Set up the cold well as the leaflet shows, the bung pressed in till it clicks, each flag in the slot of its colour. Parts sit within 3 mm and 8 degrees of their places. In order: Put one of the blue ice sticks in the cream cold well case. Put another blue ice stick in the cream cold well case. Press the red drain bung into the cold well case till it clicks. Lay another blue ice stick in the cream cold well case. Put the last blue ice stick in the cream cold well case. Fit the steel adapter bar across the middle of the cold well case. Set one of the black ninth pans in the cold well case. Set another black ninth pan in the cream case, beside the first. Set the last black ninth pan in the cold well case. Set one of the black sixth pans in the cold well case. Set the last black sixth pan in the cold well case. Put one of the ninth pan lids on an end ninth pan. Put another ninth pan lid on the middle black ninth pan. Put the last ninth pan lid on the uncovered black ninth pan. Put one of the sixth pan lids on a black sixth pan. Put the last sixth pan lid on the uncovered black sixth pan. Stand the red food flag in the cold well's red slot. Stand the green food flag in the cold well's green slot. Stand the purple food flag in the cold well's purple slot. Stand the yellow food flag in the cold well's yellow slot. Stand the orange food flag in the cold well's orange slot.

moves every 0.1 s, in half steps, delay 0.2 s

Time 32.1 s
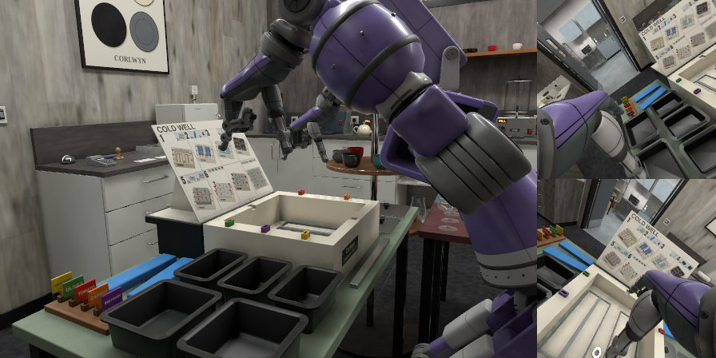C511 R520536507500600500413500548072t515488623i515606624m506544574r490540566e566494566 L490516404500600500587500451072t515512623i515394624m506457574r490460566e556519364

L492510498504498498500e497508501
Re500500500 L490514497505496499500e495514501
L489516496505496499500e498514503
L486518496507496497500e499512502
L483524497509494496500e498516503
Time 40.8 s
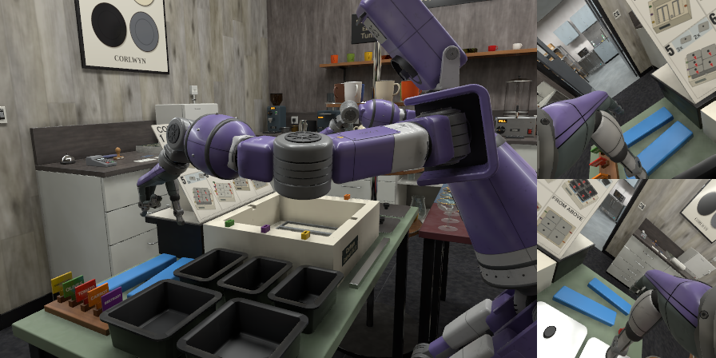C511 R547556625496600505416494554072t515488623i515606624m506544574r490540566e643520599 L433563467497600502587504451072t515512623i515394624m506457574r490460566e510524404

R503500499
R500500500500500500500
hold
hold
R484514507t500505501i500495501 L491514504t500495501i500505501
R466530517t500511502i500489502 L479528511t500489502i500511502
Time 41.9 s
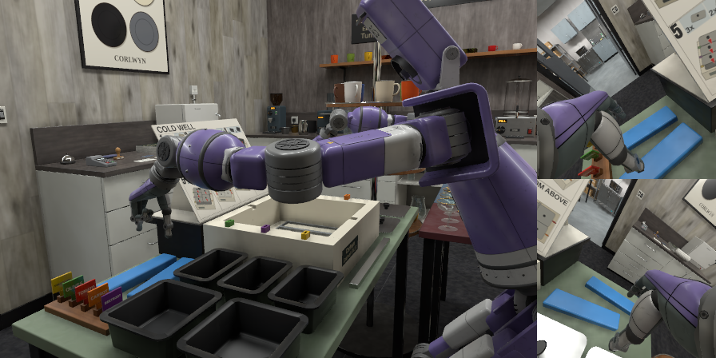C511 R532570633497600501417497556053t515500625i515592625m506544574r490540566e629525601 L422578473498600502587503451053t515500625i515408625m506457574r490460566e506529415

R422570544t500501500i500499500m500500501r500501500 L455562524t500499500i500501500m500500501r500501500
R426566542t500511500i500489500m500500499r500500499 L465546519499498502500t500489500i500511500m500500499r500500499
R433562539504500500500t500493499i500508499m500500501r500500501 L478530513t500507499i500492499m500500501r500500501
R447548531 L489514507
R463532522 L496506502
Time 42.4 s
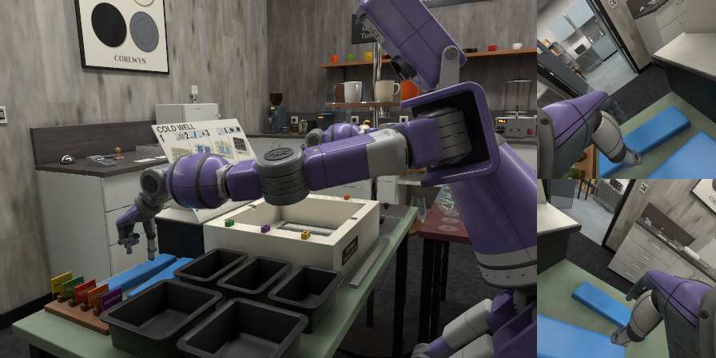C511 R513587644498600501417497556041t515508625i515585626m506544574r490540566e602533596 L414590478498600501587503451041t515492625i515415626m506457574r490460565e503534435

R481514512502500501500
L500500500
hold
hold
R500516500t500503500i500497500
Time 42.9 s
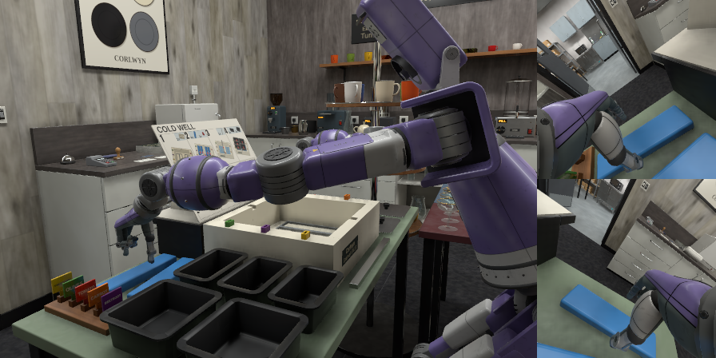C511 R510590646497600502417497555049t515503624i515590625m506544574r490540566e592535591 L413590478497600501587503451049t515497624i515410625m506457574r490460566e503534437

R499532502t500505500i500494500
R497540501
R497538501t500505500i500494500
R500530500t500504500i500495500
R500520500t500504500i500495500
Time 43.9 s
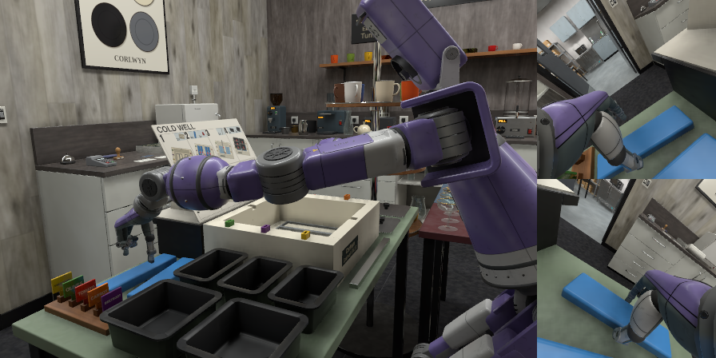C511 R509600647497600502417496556030t515515624i515576625m506544574r490540566e588539588 L413590478497600501587503451049t515497624i515410625m506457574r490460566e503534437

Rt501508499i501491499m500500498r500500498
Rt501515498i501484497m500500497r500500497
Rt501517497i502483496m500500497r500500497
R500498500t501518497i502481496m500500497r500500497
R500486500m500500497r500500497
R501472498m500500497r500500497
R511454490502496501500m500500497r500501497
R527442479502490501500
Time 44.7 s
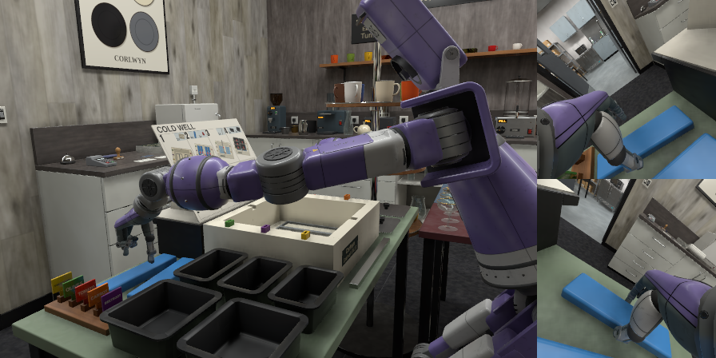C511 R509599646497600502417496555029t515515624i515575625m506544569r490540561e590538589 L413590478497600501587503451049t515497624i515410625m506457574r490460566e503534437

R547442460499484502500m500500497r500501497
R563448445499478502500e617478537
R575456433501474503500m500500497r500501498e624474530
R580460429499472502500e618476517
R581462427498470503500e610476507
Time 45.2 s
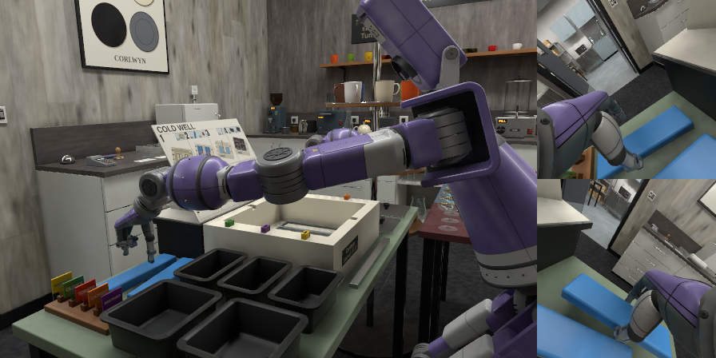C511 R522584635495600504409494542029t515515624i515575625m506544564r490542556e617533599 L413590478497600501587503451049t515497624i515410625m506457574r490460566e503535437

R580464429498470503500m500501499r500501499e602470500
R581462427499472502500
R578462428499472502500
R565462427496470502500
R551462423496470502500
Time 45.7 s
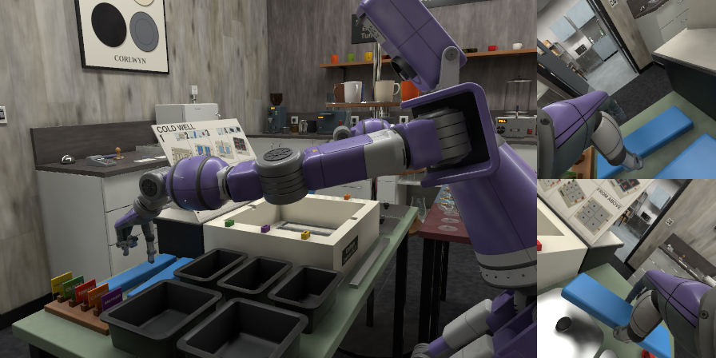C511 R543575616492600503402491517029t515515624i515575625m506545563r490543555e644525599 L413590478497600501587503451049t515497624i515410625m506457574r490460566e503535437

R519466421499472502500
R486472422499474502500
R463478413499474502500
R456484406498472503500
R455486401498470503500
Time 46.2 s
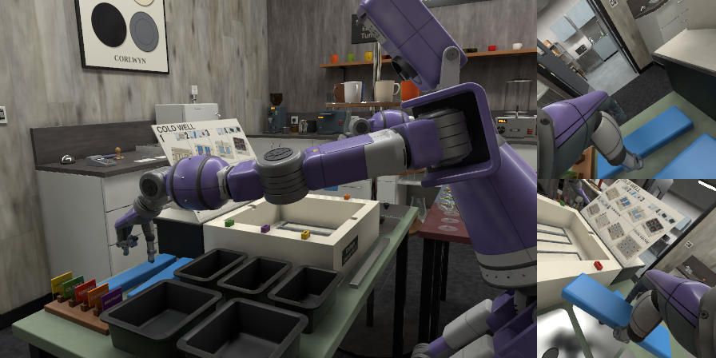C511 R547568597490599500401490495029t515515624i515575625m506545563r490543555e649523598 L413590478497600501587503451049t515497624i515410625m506457574r490460566e503535437

R457486400498470503500e442510512
R455486396498470503500e436512510
R455488401498472503500
R456492399498470503500
R456496402499470502500
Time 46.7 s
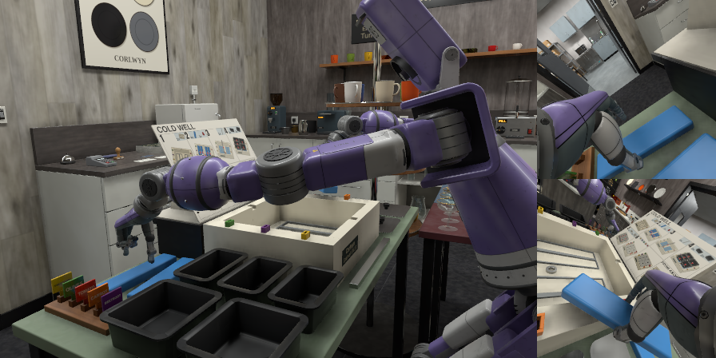C511 R535564570487599496406487468029t515515624i515575625m506545563r490543555e633527600 L413590478497600501587503451049t515497624i515410625m506457574r490460566e503535437

R456500399498470503500
R456504399498472503500e409516488
R456508399498472503500
R455508401498470503500
R456510402498470503500
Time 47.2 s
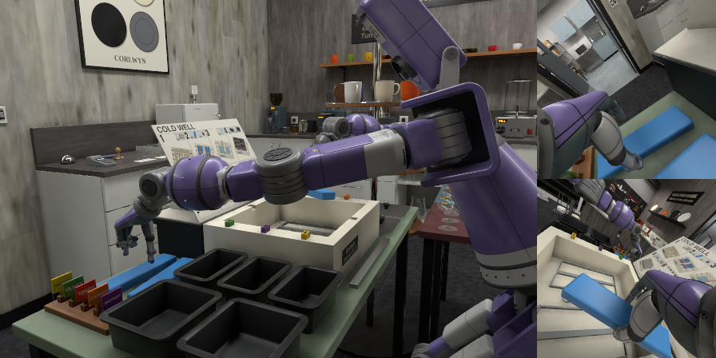C511 R522565540487599491420484442029t515515624i515575625m506545563r490543555e609533598 L413590478497600501587503451049t515497624i515410625m506457574r490460566e503535437

R456512402498472503500
R456514399496472502500e413518455
R456514402496472502500e416512450
R457520404498472503500e422516444
R459530408498472503500e427522438
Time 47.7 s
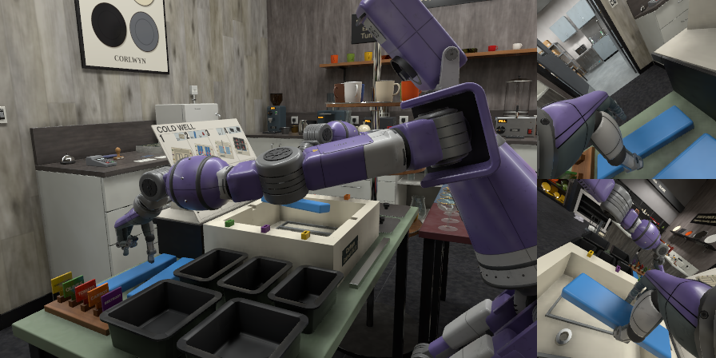C511 R510569513488598485439481423029t515515624i515575625m506545563r490543555e586538587 L413590478497600501587503451049t515497624i515410625m506457574r490460566e503534437

R471546431498480503500e451528450
R482558459499488502500
R491556483
R499546495
R500526500
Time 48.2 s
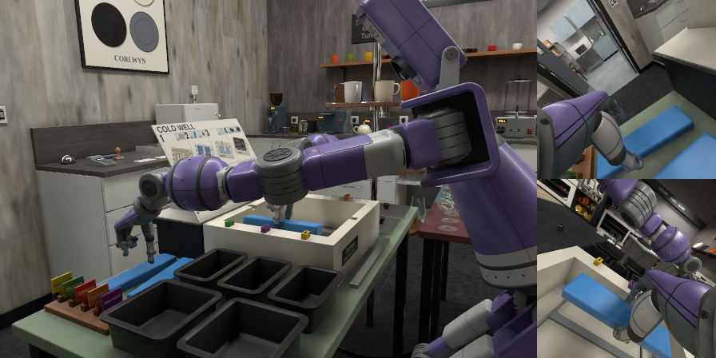C511 R504581497490598482452480414029t515515624i515575625m506545563r490543555e574545575 L413590478497600501587503451049t515497624i515410625m506457574r490460566e503535437

hold
hold
hold
R499508497499500502500
R499520495498500503500
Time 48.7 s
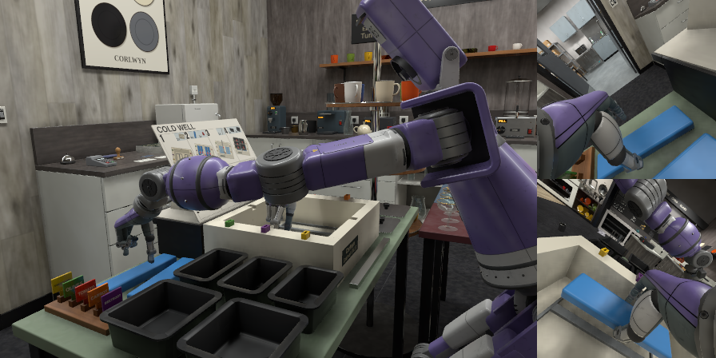C511 R504585497489598482452479415029t515515624i515575625m506545563r490543555e575547574 L413590478497600501587503451049t515497624i515410625m506457574r490460566e503535437

R498526492497502505500
R496526491497502505500
R497522493
R499516497
R504510498
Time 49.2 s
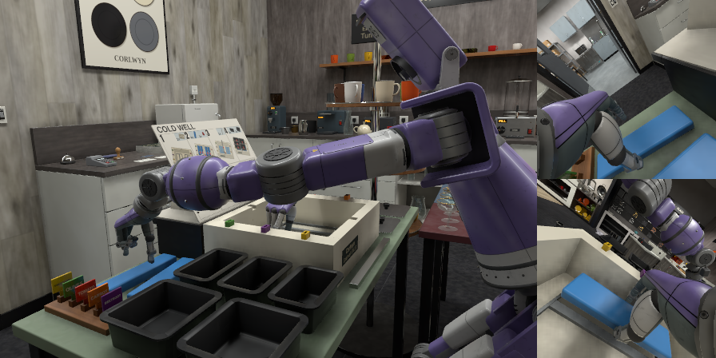C511 R503591495486597480452476416029t515515624i515575625m506545563r490543555e576552573 L413590478497600501587503451049t515497624i515410625m506457574r490460566e503535437

R507504497503500499500
R504504498504500498500
R501506498504498493500
R500506500505498491500
R502502501506500494500t503518497i502483497
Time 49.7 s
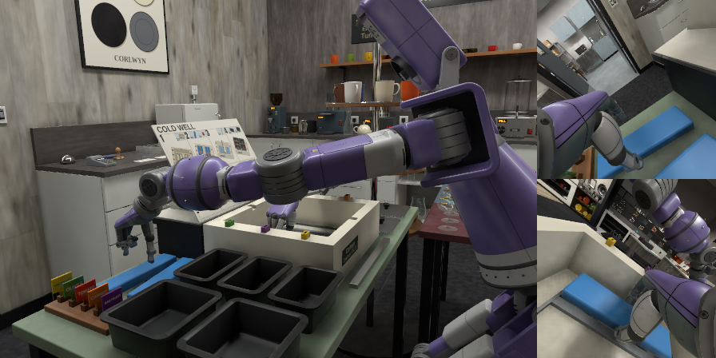C511 R503594495487597482452478415029t514515624i515575625m506545563r490543555e575552572 L413590478497600501587503451049t515497624i515410625m506457574r490460566e503535437

R502500501505500496500
hold
hold
Rt502513498i501486497 L500514500t500497500i500503500
Rt501504500i501495500 L500530500t500495500i500506500
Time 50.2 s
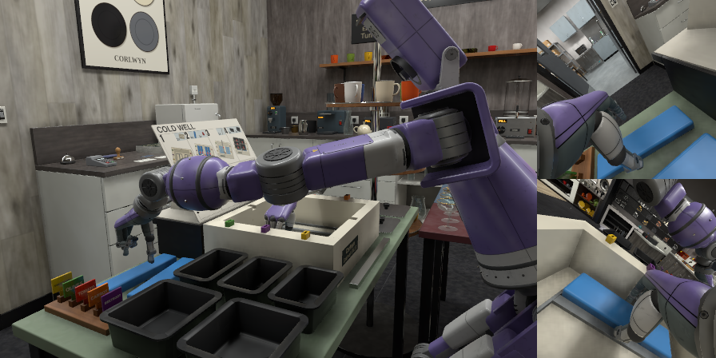C511 R503594495491598485452483414029t515516624i515575625m506545563r490543555e574551571 L413590478497600501587503451049t515497624i515410625m506457574r490460566e503535437

R502496501t500499500i500501500 L502540501
R502494501t500499500 L501538498t500495500i500506500
R500488500t500498500i500501500 L500528500t500496500i500505500
R500484500t500497500i500501500 L500520500t500496500i500505500
R500488500i500504500m500499503r500499503 L500510500t500496500i500505500
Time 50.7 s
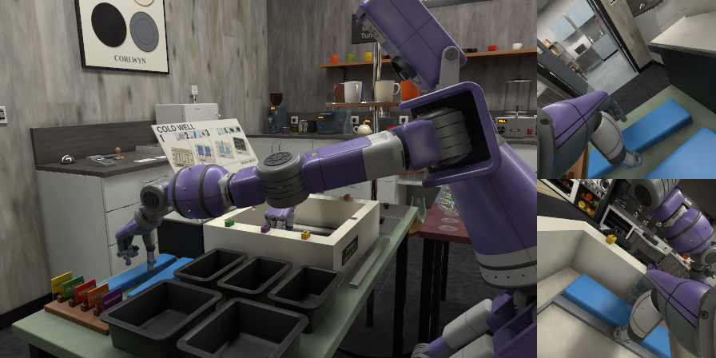C511 R503593495491599485452483414031t515515624i515578626m506545563r490543555e574551571 L413599478497600501587503451039t515491624i515417625m506457574r490460566e504538442

Rm500499506r500497506 Lt500496500i500505500
Rm500500506r500497507 Lt500496500i500505500
Rm500500506r500499506 Lt500496500i499500500
R502496501m500500505 Lt500501500i500501500
R507482509 Lt500494499i500507499m500500499r500500499
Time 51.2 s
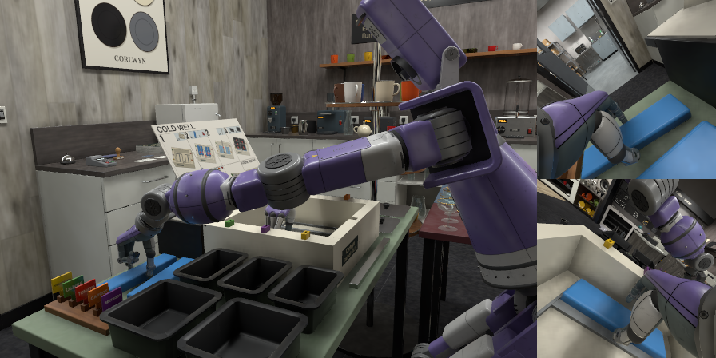C511 R503591495491599485452483414035t514512624i515581626m506544570r490540563e574550571 L413600478497600501587503451031t515486624i515423625m506457574r490460566e504539442

R509462517r500500501e507476520 Lt501488499i502514498m500500497r500500497
R509444517m500500501r500500501e503466523 Lt501483498i502518497
R507434516500504500500m500500501r500500501e504464521 L501496503m500500497r500500497
R516440535500512500500r500500501e522468534 L500486500t501481497i502518497m500500497r500500497
R529452564501522498500m500500501 L500472500m500500497
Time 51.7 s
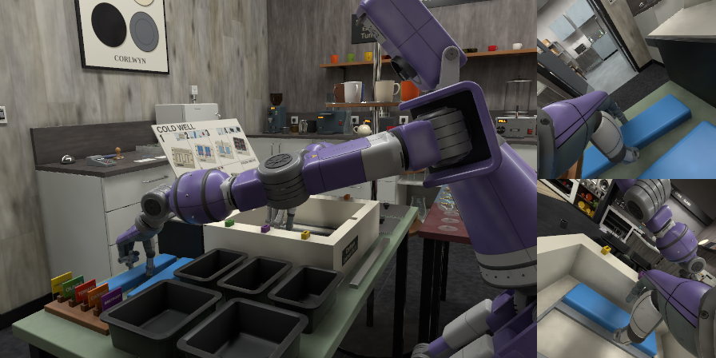C511 R505580499491598485451483415036t515512624i515581626m506544573r490541565e575544576 L413600478497600501587503451029t515485624i516425625m506457571r490460563e504538442

R539468586502532497500 L509452493500504500500i501518496m500500497r500500497e497480442
R543478596502536497500 L522434487502508501500m500500497
R545486599502536497500 L543434467502514501500m500500497r500499497
R544490594502534497500 L562438455502522501500
R545492597504534498500 L577446446502526501500m500499497r500499498
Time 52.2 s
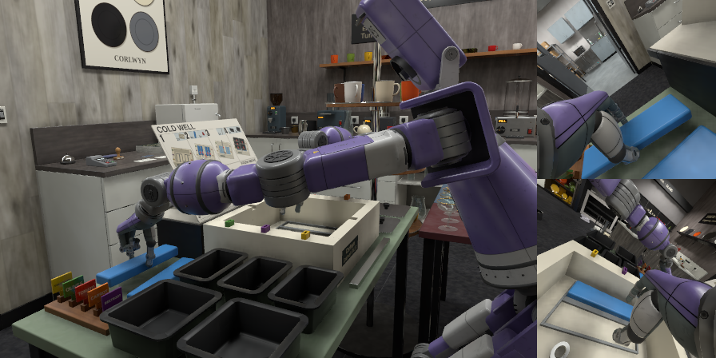C511 R515572521489599490429485432036t515512624i515581626m506544574r490541566e592538590 L418588475496600502584504446029t515485625i514425625m506457566r490459558e504534425

R544492598502536497500e589476534 L582450444503528502500
R545492599502536497500e589472527 L584452445503528502500
R545492599502536497500 L582450449503528499500m500499499r500498499
R544494601502536497500 L575452472503528499500
R544496601502536497500 L566458502503526499500
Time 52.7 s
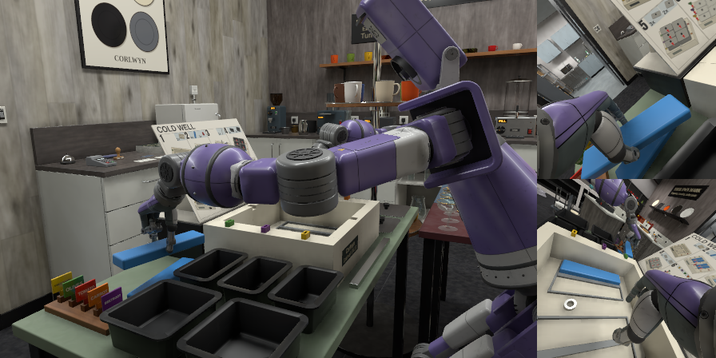C511 R525570545489599495411488456036t515512624i515581626m506544574r490541566e617532599 L437576462494600504570507429029t515485625i514425625m506455563r490458556e515529395

R545496604500538496500 L567464536503526499500
R545498604500538496500 L569468560503528499500
R543502603500536496500 L574474572503530499500e494492506
R543504603500536496500 L578480577503530499500
R544512601500536496500 L578486577503530502500
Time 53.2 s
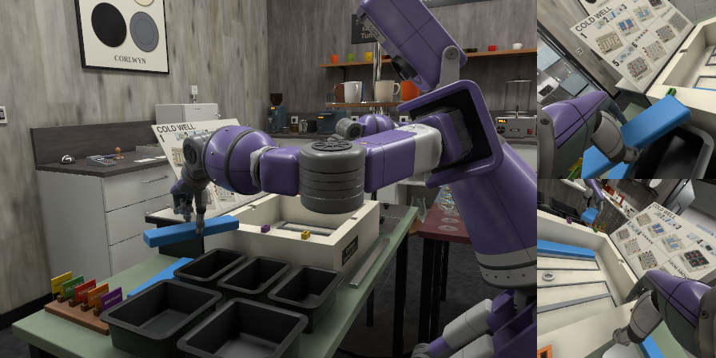C511 R537569573491600499401491488036t515512624i515581626m506544574r490541566e638527600 L455566469495600507551509414030t515485625i514425625m506455562r490457556e519526390

R544522601502538497500 L578492579503532502500
R541528599502536497500 L577494578504530500500
R536530600500536496500 L576496576504530498500
R525532603499536497500 L578498577503532499500e477508538
R513532603499536497500 L577498578504532500500e476508544
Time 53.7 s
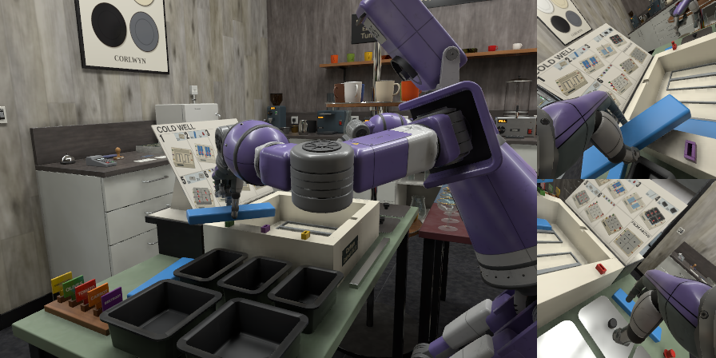C511 R548574600494600502403494522036t515512624i515581626m506544574r490541566e650523597 L476564490496599511525512404030t515485625i514425625m506455562r490457556e514528396

R499532607499536497500 L577500578504530500500e476512548
R487532604499536497500e456516511 L576504576504530500500e477516554
R481532605499536497500 L578508577503532499500e476520563
R480530607501536498500 L578512577504532498500t500481496e478518568
R482530601501534498500 L574512575504530498500e481518570
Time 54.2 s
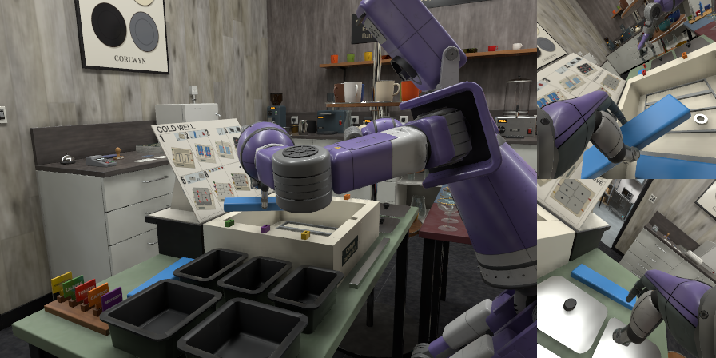C511 R549583628498600501415498553036t515512624i515581626m506544574r490541566e642527599 L497565511499599515496515401030t515485625i514425625m506455562r490457556e508532410

R480526595501532498500 L577510578505530499500e484518577
R485520572501524498500 L576512576505528499500
R489514549501518498500 L574514575504530498500
R494506526 L575522573503530499500
L570530570503528499500
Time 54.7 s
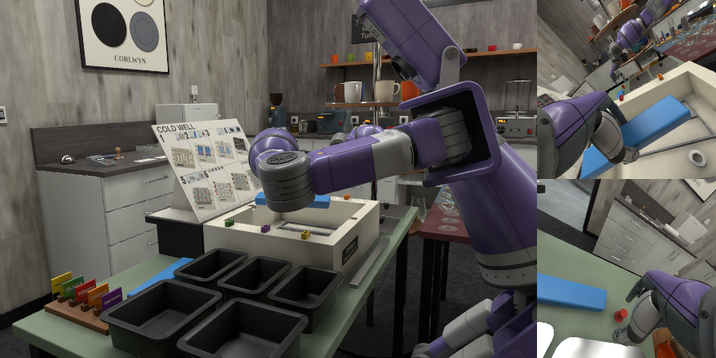C511 R545590652500600500433500574036t515512624i515581626m506544574r490541566e627532600 L517568532506598518469518407030t514485624i514425625m506455562r490457556e504537431

L554546553503520499500
L533558531503512499500e511530532
L513556513e509524512
L503544502
L500524500
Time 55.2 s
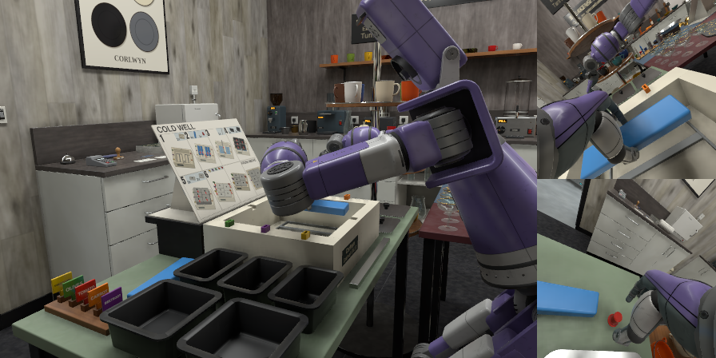C511 R545590654500600500435500576036t515512624i515581626m506544574r490541566e626533600 L532582546510598518452520415030t514485624i514425625m506455562r490457556e506545445

L498510499
hold
hold
Rt500502500i500498500 L502508504501500498500
Rt501502500 L505520508500500496500
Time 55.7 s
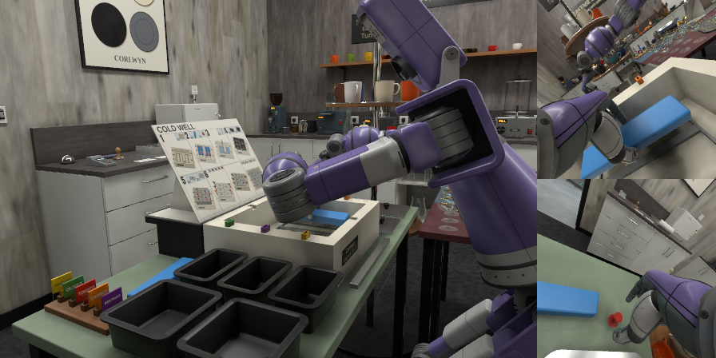C511 R545590654500600500435500576036t515512624i515581626m506544574r490541566e626532600 L532585546510598518452520415030t514485624i514425625m506455562r490457556e507547445

Rt501508499i501492499m500500499r500500499 L507526509500502496500
Rt500503500i500497500m500499500r500500501 L505526508500502496500
Rt500506500i500494500m500500499r500499500 L503522507
Rt500499500i500502500m500500501r500500501 L502518504
Rt500499500i500502500 L498510503
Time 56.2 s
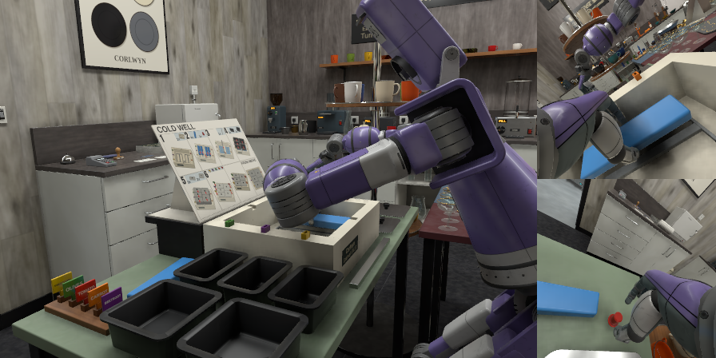C511 R545590654500600500435500576027t515517624i515575625m506543574r490540566e626532600 L533592548513597518452522415030t514485624i514425625m506455562r490457556e509551447

Rm500500501 L493504503
L496502502498498503500
L501506498496498507500
L501504498495500509500
L501502498494500506500
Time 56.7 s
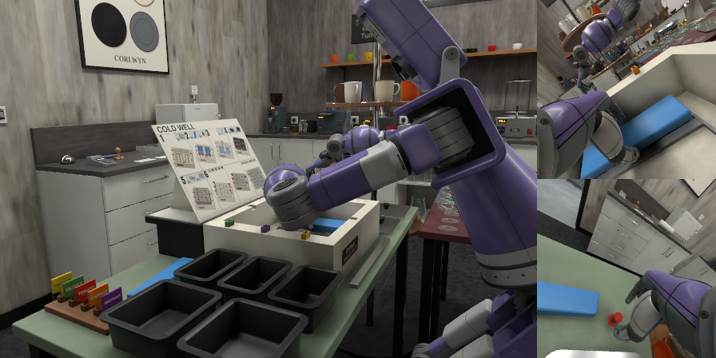C511 R545590654500600500435500576029t515517624i515577625m506544575r490540566e626532600 L532594549511598517452520414030t514485624i514425625m506455562r490457556e509551448

hold
L499500497497500501500
hold
hold
R499516502t500505500i500495500 Lt501491499i502510499
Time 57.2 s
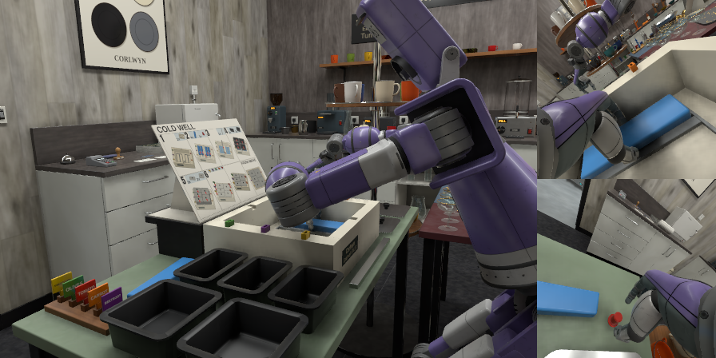C511 R545590654500600500435500576029t515517624i515577625m506544575r490540566e626532600 L532594549508599514452516414029t514484624i514424625m506455562r490457556e509550449

R499530502 Lt500501500i500501500
R499538502t500505500i500495500 L501498498i500499500
R499538502t500504500i500495500 L501494498t500502500i500499500
R497530501t500503500i500495500 L500488500t500502500i500499500
R499520502t500503500i500495500 L498484499t500503500i500499500
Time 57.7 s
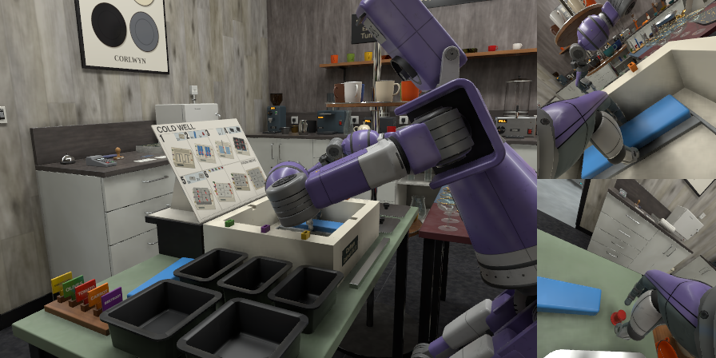C511 R544597655500600500435500576020t515522624i515571625m506543574r490540566e624535599 L533594548508599514452516414032t514485624i514421626m506455562r490457556e509550449

Rt500504500i500495500 L500488500i500497500m500501503r500501503
R500502500t500504500i500495500 Lm500502507r500503506
Rt500504500i500495500 Lm500502507r500503507
Rt500504500i500495500 Lt501500500m500501507r500501506
Rt499504500i500494500 Lm500500505r500500504
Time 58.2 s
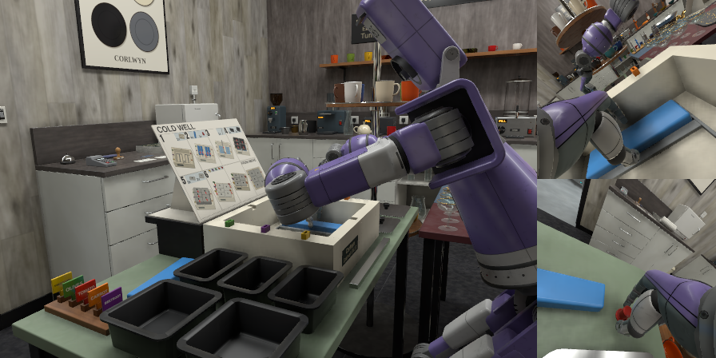C511 R544600655500600500435500576011t515527624i515564626m506543574r490540566e623537599 L532592548508599514452516414035t514488624i514419626m506457569r490459561e508549449

Rt500504500i501494500 Lr500500503
Rt500504500i501494500 L496488495
Rt500501499i500497499 L490470485
Rt501510497i502490496m500500498r500500498 L490446485m500500501e486468485
Rt502518494i503482493m500500497r500500497 L496430491e484458492
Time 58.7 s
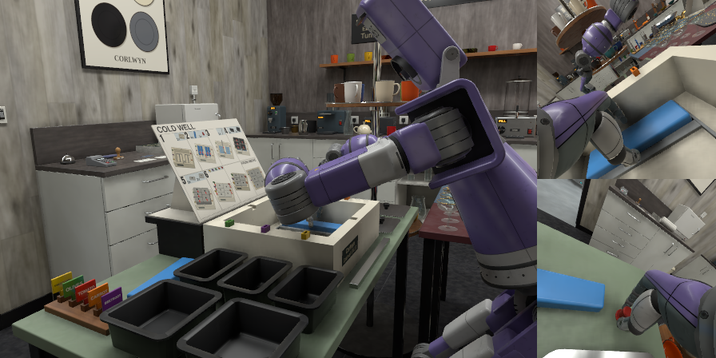C511 R544600655500600500435500576006t515530625i516559626m506543574r490540566e623536599 L531589547508599514452516414035t515488624i514419626m506457573r490460566e507548447

Rt502522492i503479491m500500497r500500497 L489426484500494500500
Rm500500497r500500497 L473436463497486501500
R500492500m500500497r500500497 L457452439497478501500
R500478500t502521493m500500497r500500497 L443468420497470501500
R500462488500498500500m500500497r500500497 L437480411496466502500
